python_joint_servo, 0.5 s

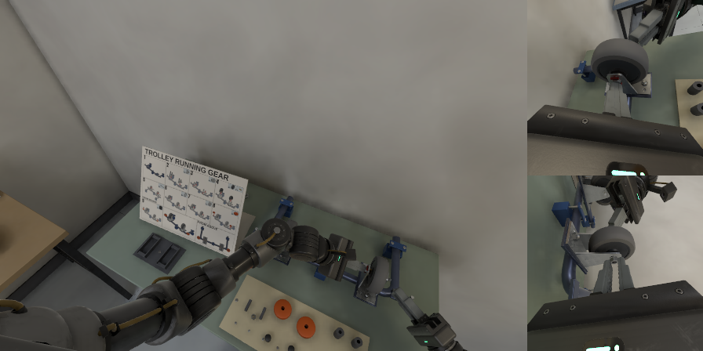R joints 12 50 -94 77 70 31 -36, 391 -309 135, 77 63 10, -17 6 98, 12. L joints 27 -8 -43 67 -49 -27 155, 450 -215 135, 7 -82 -56, -83 26 -49, 0. Torso joints 926. Base. Camera 130 13 816, 68 10 -73, 15 -99 0
right.servo_j([0.213, 0.880, -1.644, 1.350, 1.227, 0.542, -0.632])
right.gripper.move(0.012)
left.servo_j([0.470, -0.145, -0.745, 1.168, -0.852, -0.472, 2.713])
left.gripper.move(0.000)
torso.move(0.926)
base.move(0.000, 0.000, 0.000)

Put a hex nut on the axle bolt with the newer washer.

right.servo_j([0.211, 0.869, -1.636, 1.329, 1.229, 0.537, -0.611])
right.gripper.move(0.000)
left.servo_j([0.470, -0.149, -0.748, 1.160, -0.848, -0.466, 2.707])
torso.move(0.927)
